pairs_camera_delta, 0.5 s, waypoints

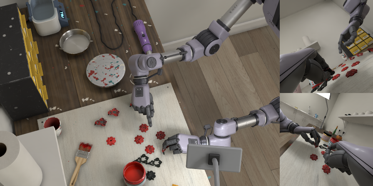R 41 88 1764, 23 72 66, -14 70 -70, 0, tips 33 79 95, 26 110 121, 5 40 64, -11 38 59, -27 36 55. L 108 212 1709, -79 31 53, 61 33 72, 0, tips 14 -42 123, 21 -49 124, 5 -52 125, -12 -43 55, -28 -40 50. Base. Camera 2402, -5 -50 -87

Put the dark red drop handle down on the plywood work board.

R: position x=+0 y=+0 z=+0 thumb thumb_x=+1 thumb_y=+0 thumb_z=+1 index index_x=+0 index_y=+0 index_z=+0 middle middle_x=+0 middle_y=+0 middle_z=+0 ring ring_x=+0 ring_y=-1 ring_z=+1 little little_x=+0 little_y=+0 little_z=+0 | L: position x=+1 y=+4 z=+7 thumb thumb_x=+1 thumb_y=-4 thumb_z=-2 index index_x=+0 index_y=+2 index_z=-1 middle middle_x=+0 middle_y=+3 middle_z=-2 ring ring_x=+0 ring_y=+0 ring_z=+0 little little_x=+0 little_y=+0 little_z=+0 | base forward=+0 left=+0 turn_left=+0.0
